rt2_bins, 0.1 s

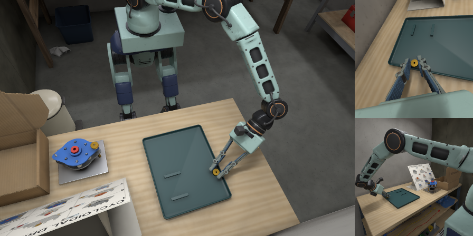R 670 133 32, 32 -63 -70, -89 -45 0, 23. Base. Camera 905 -142 806, -51 21 -83, 27 96 8

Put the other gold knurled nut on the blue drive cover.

0 126 120 137 133 130 128 255 128 128 128
